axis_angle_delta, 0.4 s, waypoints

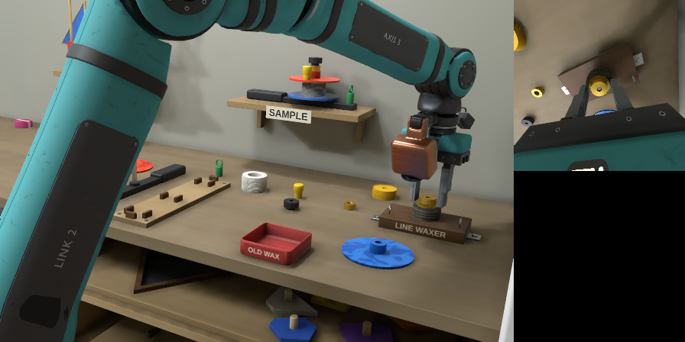R 844 -84 61, 0 0 -100, 12 -99 0, 41. Camera -42 -544 370, 67 69 -28, 72 -69 4

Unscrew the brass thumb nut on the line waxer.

position: 0.0 0.0 0.0; rotation: 0.36 0.93 0.00 0.1; gripper: 0.0
